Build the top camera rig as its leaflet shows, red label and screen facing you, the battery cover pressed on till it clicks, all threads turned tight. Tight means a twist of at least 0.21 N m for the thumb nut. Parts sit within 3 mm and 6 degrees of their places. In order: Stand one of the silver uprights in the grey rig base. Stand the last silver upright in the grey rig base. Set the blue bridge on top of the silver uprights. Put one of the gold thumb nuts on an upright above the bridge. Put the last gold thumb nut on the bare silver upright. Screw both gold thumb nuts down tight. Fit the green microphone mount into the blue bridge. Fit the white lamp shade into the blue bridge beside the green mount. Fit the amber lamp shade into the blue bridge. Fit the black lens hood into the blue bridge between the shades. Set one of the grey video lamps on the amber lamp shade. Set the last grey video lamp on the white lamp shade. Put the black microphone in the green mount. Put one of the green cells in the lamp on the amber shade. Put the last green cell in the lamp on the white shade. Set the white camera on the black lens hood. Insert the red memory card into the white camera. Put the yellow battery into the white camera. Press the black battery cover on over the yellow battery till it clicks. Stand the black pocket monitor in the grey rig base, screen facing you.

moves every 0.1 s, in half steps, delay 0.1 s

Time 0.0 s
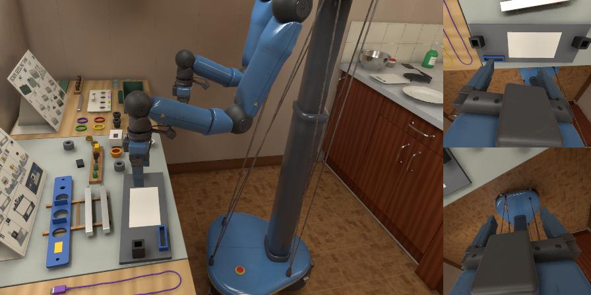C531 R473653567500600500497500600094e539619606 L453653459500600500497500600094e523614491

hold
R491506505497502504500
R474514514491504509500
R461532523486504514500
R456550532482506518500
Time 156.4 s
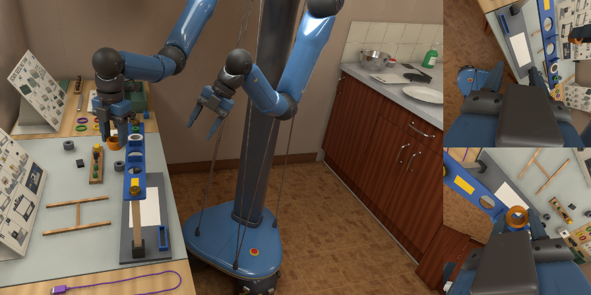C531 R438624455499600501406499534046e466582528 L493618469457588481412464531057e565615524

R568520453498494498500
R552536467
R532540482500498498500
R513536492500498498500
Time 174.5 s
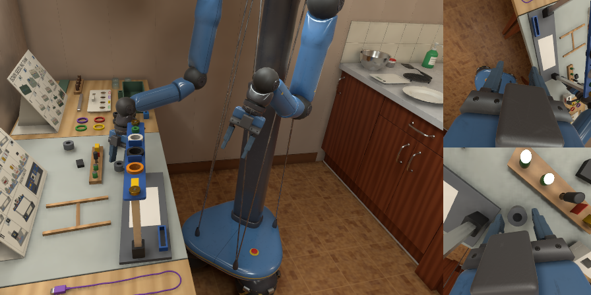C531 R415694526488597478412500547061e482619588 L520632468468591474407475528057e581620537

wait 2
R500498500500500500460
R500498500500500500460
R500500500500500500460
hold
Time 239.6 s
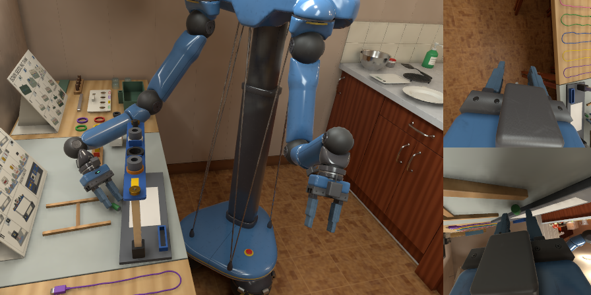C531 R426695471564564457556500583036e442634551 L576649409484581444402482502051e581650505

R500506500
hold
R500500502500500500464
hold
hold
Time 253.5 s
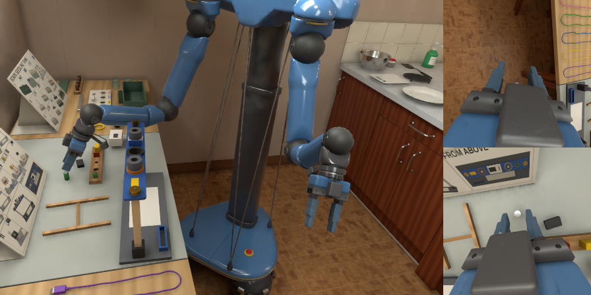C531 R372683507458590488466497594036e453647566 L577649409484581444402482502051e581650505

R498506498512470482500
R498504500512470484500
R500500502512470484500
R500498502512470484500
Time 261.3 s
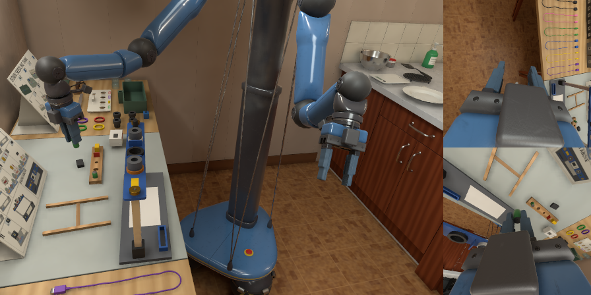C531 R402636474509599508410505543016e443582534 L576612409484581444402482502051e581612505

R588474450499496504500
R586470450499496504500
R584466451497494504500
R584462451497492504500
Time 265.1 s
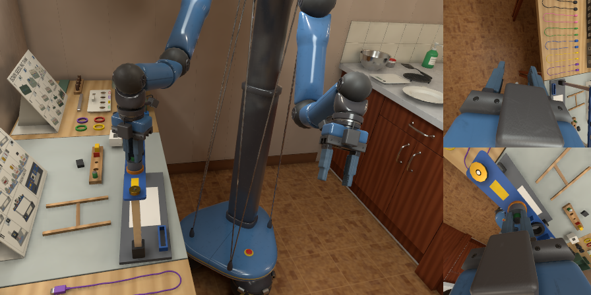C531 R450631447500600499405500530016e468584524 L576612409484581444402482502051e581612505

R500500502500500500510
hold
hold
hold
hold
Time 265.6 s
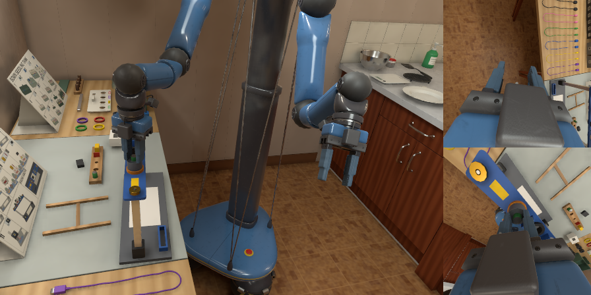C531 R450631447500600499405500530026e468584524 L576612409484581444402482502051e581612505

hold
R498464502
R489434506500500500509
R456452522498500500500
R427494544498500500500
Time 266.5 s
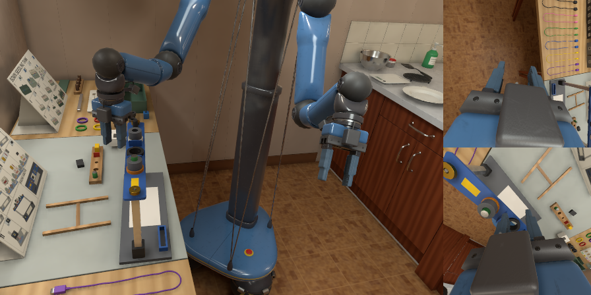C531 R430628460500600497405501531035e459592534 L576612409484581444402482502051e581612505

R436558563496502503500
R442560566496502503500
R451566569497504504500
R456570568495508505500
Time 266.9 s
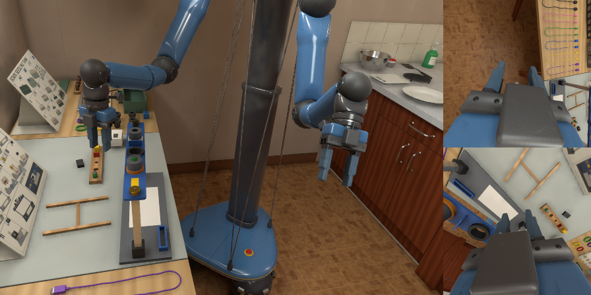C531 R417642473498600494406500533035e457601547 L577612409484581444402482502051e581612505

R458574566492510503500
R458574564492510503500
R458572564493510505500
R456570564493510505500
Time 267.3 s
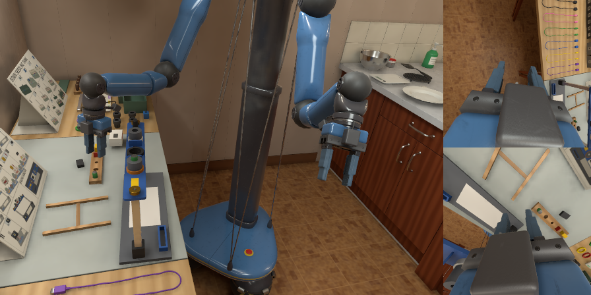C531 R407658488495599489408500539035e458609560 L576612409484581444402482502051e581612505

R460570566492510503500
R464570565492510503500
R471566556495510505500
R480558545497508504500
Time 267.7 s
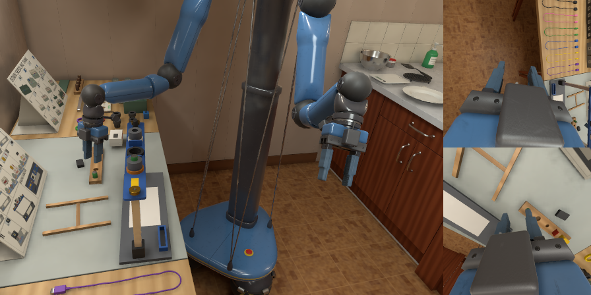C531 R398674502492598484411500546035e459613569 L576612409484581444402482502051e581612505

R487548528496504503500
R494536515
R499520506
R500506502
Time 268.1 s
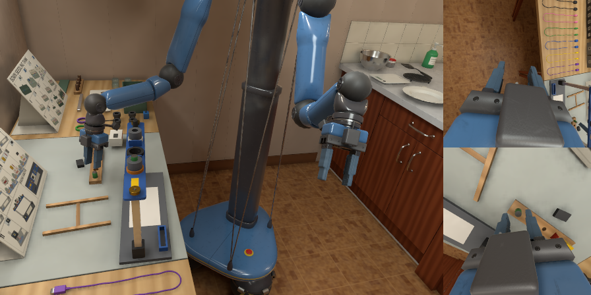C531 R396683508490598482413500549035e460613572 L576612409484581444402482502051e581612505

hold
hold
hold
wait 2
R500518500500502500500
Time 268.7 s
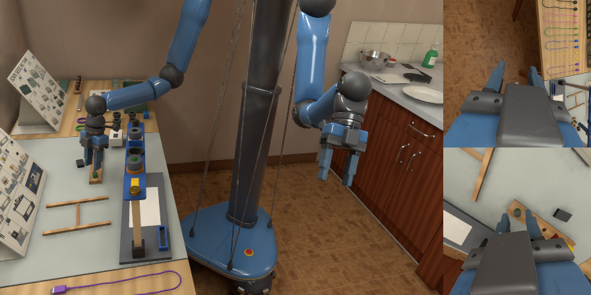C531 R396684508490598482413500549035e460613572 L576612409484581444402482502051e581612505

R502538498
R502540498
R500530500
R500516500
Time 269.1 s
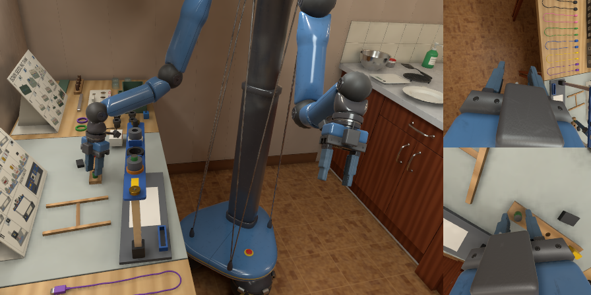C531 R396691507490598482413500549035e459613571 L576612409484581444402482502051e581612505

hold
hold
R500498502500500500464
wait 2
R500500500
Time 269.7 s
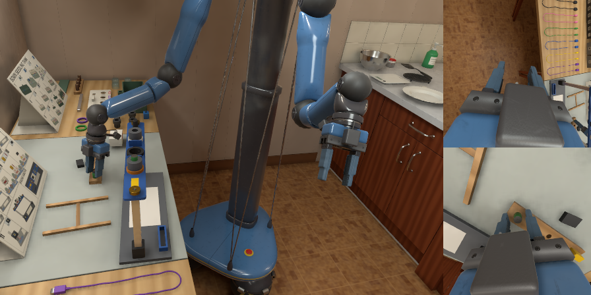C531 R396692507490598482413500549035e458613570 L577612409484581444402482502051e581612505

hold
hold
hold
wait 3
R500484500
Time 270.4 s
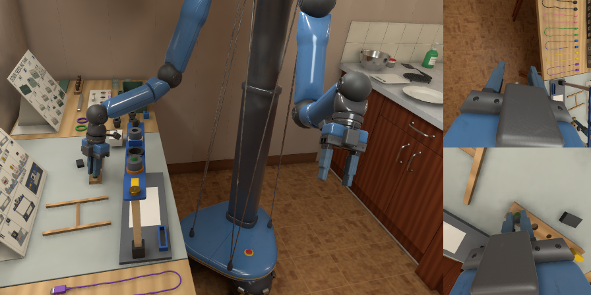C531 R396692507490598482413500549016e458613570 L576612409484581444402482502051e581612505

R500466500
R500456500
R503450496
R512436484500496498500
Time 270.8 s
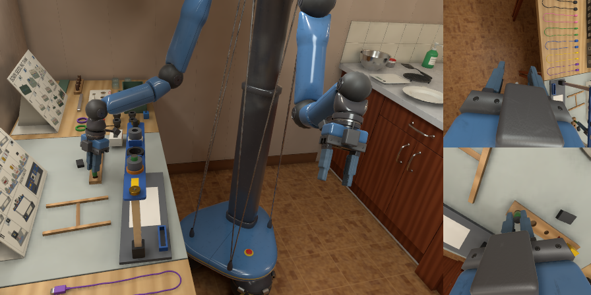C531 R396685507490598482413500550016e460613572 L576612409484581444402482502051e581612505

R521422473500494498500
R531418462499490496500
R542422452501488496500
R544428450503486496500
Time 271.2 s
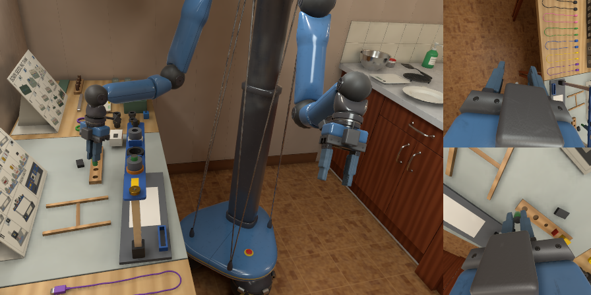C531 R402668501492598481410502544016e461613569 L576612409484581444402482502051e581612505

R540438452504486497500
R533454461504490499500
R525468473504494499500
R512484486
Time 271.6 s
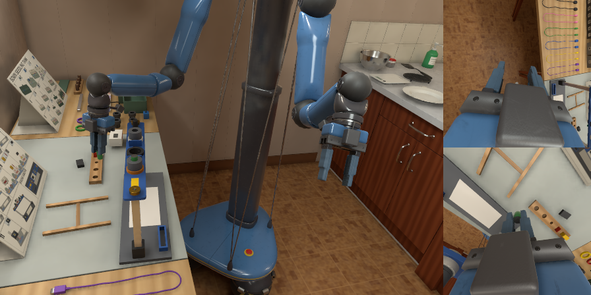C531 R410656491495599484407501537016e461611563 L577612409484581444402482502051e581612505

R504494497500498500500
R500498500
hold
R500500500 B500500499
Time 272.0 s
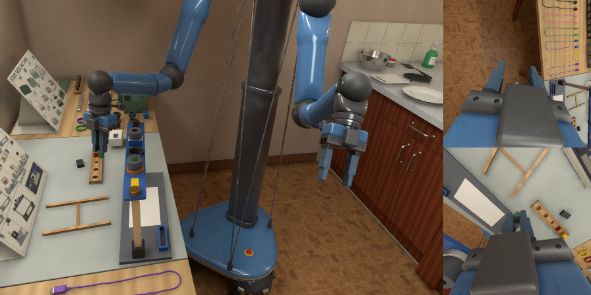C531 R411655490495599484407501536016e461611562 L576612409484581444402482502051e581612505

B497498490
B493495473
B488493456
B485491445
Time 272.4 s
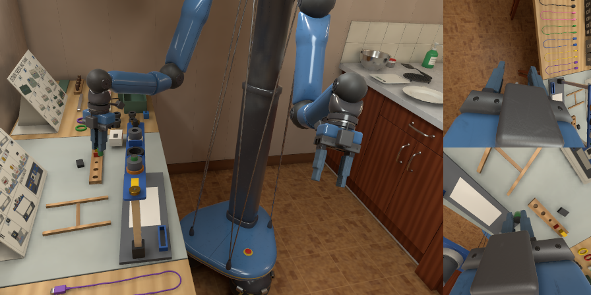C531 R406655499494599485409500541016e459611572 L567612409481582446402482507051e575612506

B484490441
B485491444
B488493454
B492496471
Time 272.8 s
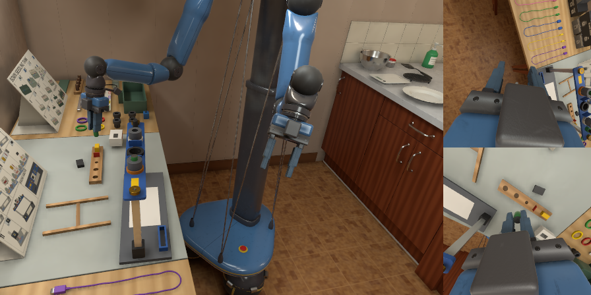C531 R394655529492599485416501554016e458611589 L539611416473581448404483522051e564612508

hold
hold
hold
hold
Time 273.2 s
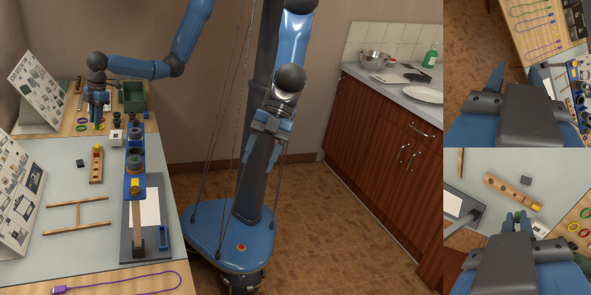C531 R392655538491599486419501558016e458611596 L531612418470581450405482527051e560612509

hold
hold
hold
hold
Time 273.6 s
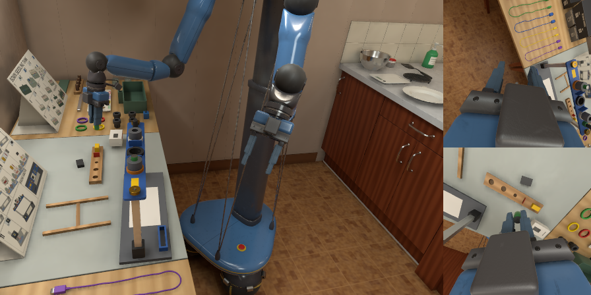C531 R391655539491599486419501558016e458611596 L530612418471581450405482527051e560612509

hold
hold
R521478473500498498500
R539456446
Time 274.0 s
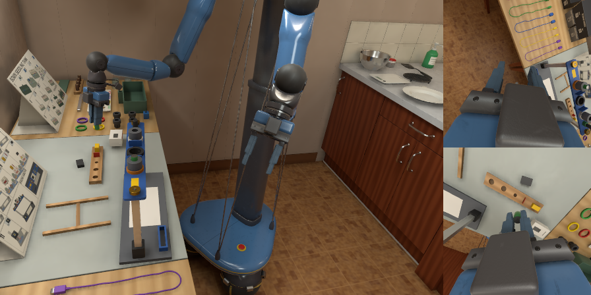C531 R392654538492599486419501558016e459610595 L531612418470582450405482527051e560612509

R547444429498498498500
R548442423
R550442419500498500500
R552444419
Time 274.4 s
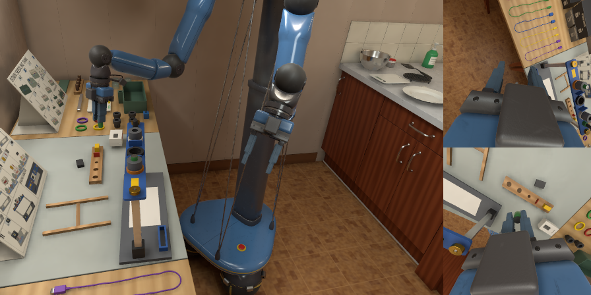C531 R402642522492599485418502557016e459607585 L531612418471581450405482527051e560612509

R554446422500498502500
R561446427
R568448433498498502500
R574452436
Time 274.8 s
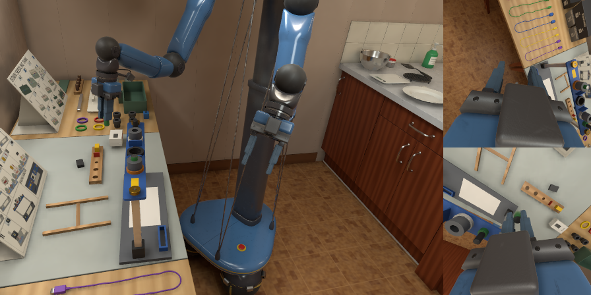C531 R415630505491599485417501556016e462602575 L531612418471581450405482527051e560612509

R579456439498498502500
R579462443498498502500
R573474454498498502500
R562486464
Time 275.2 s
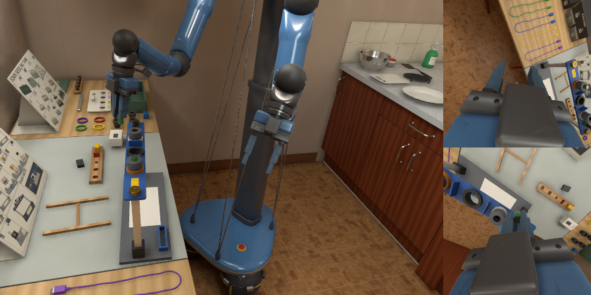C531 R430622493489598484417500555016e466600568 L531612418471581450405482527051e560612509

R545500476498498500500
R527512488
R512512496
hold
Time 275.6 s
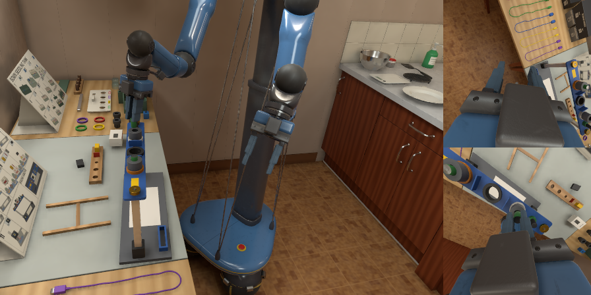C531 R441622488489598483416500554016e471599566 L531612418470581450405482527051e560612509

hold
hold
hold
hold
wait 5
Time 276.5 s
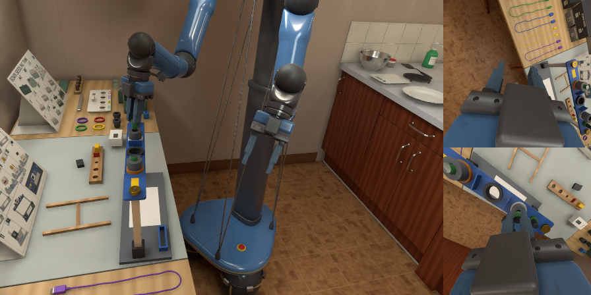C531 R441622488489598483416500554016e471599566 L531612418471581450405482527051e560612509

R500502502
R499506504
R499508504
R500510502
R500512500
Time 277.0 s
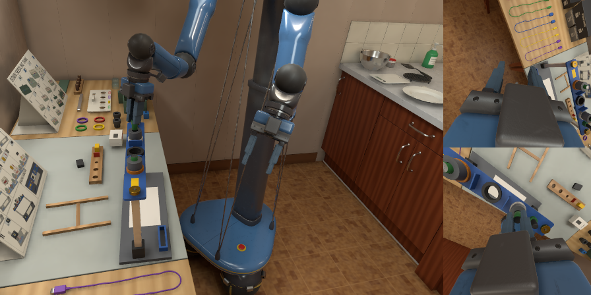C531 R441624488489598483416500554016e471600567 L531612418471581450405482527051e560612509

R500512500
hold
hold
hold
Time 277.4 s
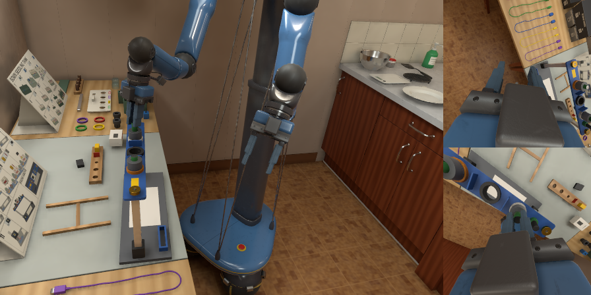C531 R441626488489598483416500554016e471600567 L531612418471581450405482527051e560612509

hold
hold
R500500502
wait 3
R500510502
R500520502
R500520500
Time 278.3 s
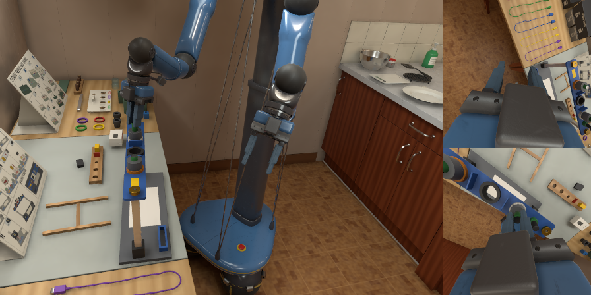C531 R441628488489598483416500554016e472601568 L531612418471581450405482527051e560612509

R500512500
R500506500
hold
hold
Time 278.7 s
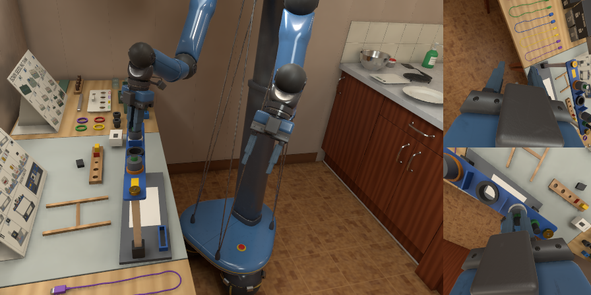C531 R441630488489598483416500554016e472602569 L531612418470581450405482527051e560612509

R500502500500500500511
hold
hold
hold
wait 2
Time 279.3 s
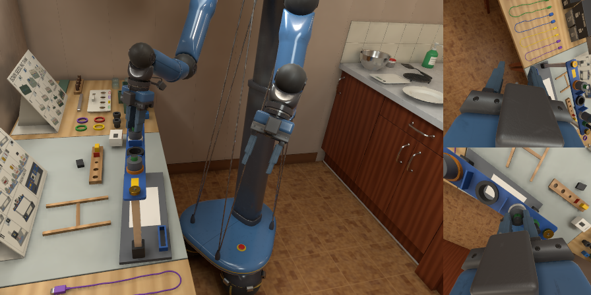C531 R441630488489598483416500554027e472602569 L531612418471581450405482527051e560612509

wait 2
R498464500
R491434505498498500540
R462448519496494501540
R432484537496490501540
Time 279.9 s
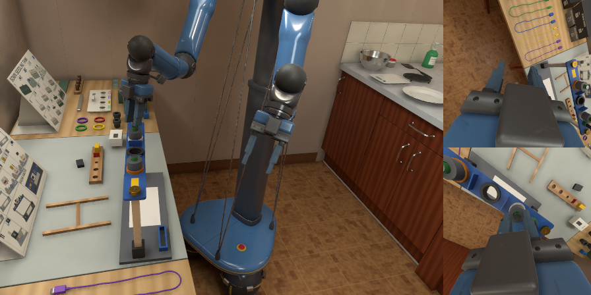C531 R439621489489598481415500553027e469600568 L531612418470581450405482527051e560612509

R417514547494488501540
R418534553494488501540
R427544556496488503527
R435550561497488504500
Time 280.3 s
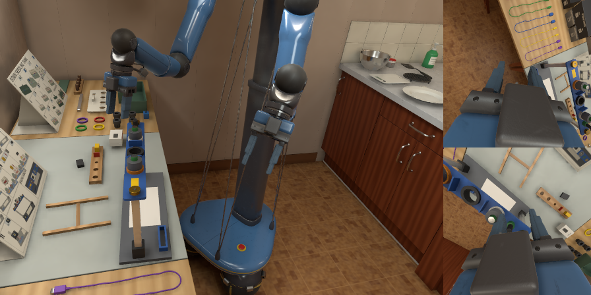C531 R422626500490597477411502545064e463604577 L531612418470581450405482527051e560612509

R444554564497488504500
R452558567499486506500
R461560572503486506500
R468564577507486507500
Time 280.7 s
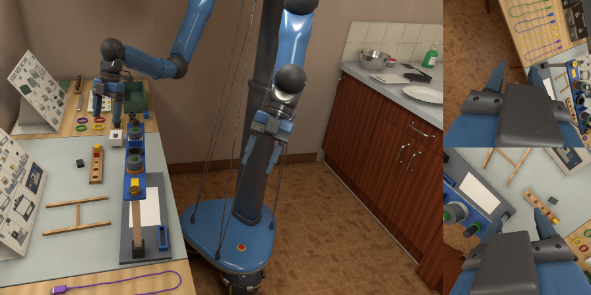C531 R410638514489596474407499536070e463610589 L531612418470581450405482527051e560612509

R478564580509484507500
R486564580511482507500
R491562584513480506500
R495562585515478504500
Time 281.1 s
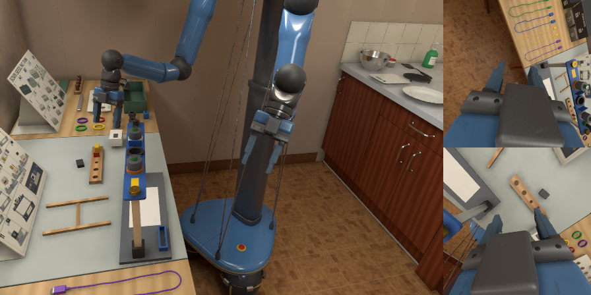C531 R405652531488597480403493523070e468615599 L531612418470581450405482527051e560612509

R499560589516478502500
R500556591516478502500
R494550592516476500500
R488546594518474496500
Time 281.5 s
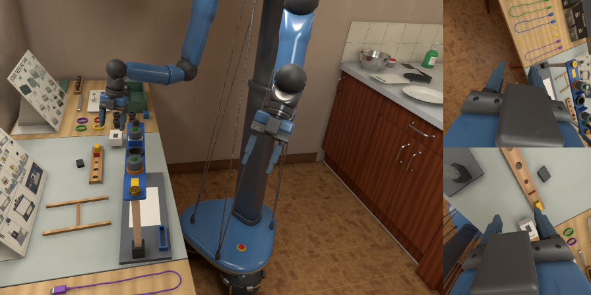C531 R404665551489599489401490504070e473618608 L531612418470581450405482527051e560612509

R482542593515476492500
R479540587513478490500
R479538573509482491500
R481536555507486491500
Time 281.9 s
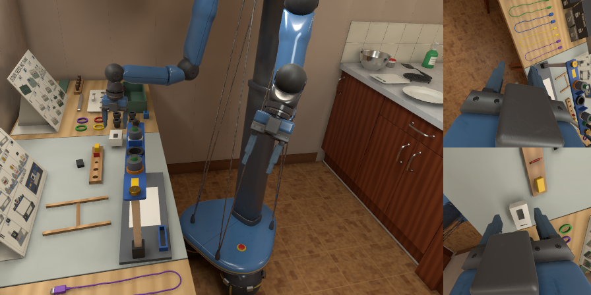C531 R400675571496600498401496486070e472618611 L531612418470581450405482527051e560612509

R488534534503492496500
R494530517502496498500
R499516506
hold
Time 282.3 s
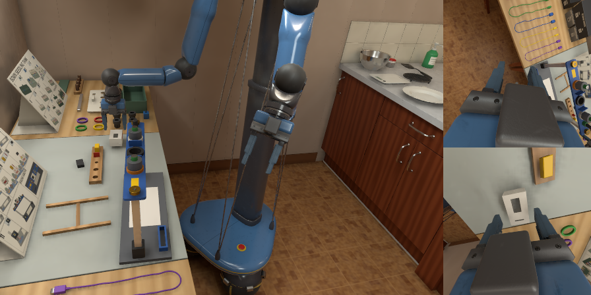C531 R398682577501600500402501480070e470617611 L531612418471581450405482527051e560612509

hold
R500500500
hold
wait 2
R500522498
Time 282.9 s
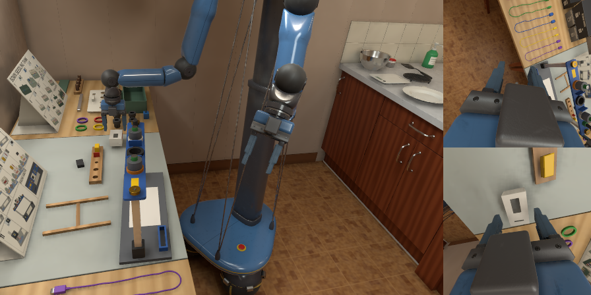C531 R398682577500600500402500480070e470617611 L531612418471581450405482527051e560612509

R502542498
R502546500
R500538500
R500522500
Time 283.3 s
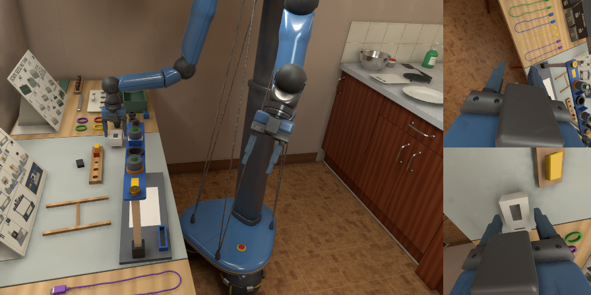C531 R398691577500600500402500480070e469617611 L531612418471581450405482527051e560612509

R500506500500500502500
hold
R502500500500500500460
R502500500500500500460
